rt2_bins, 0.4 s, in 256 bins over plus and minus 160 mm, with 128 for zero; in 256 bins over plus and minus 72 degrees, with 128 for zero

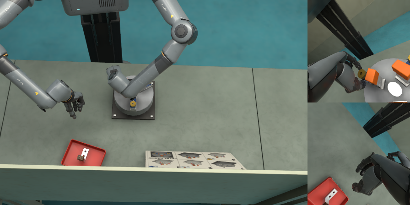R 508 -151 207, 52 8 -85, -83 27 -48, 33, tips 16 22 123, 26 72 125, 6 72 124, -13 41 66. L 344 53 150, 0 1 -100, 99 17 0, 19, tips 17 -22 123, 26 -71 125, 6 -44 73, -13 -40 65. Camera 1108 42 1641, -38 10 -92, 15 99 5

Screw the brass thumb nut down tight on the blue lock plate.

0 128 128 128 128 128 128 167 128 128 128 128 128 128 128 128 128 128 128 128 129 129 127 128 128 128 206 128 128 128 128 128 128 128 129 129 128 128 128
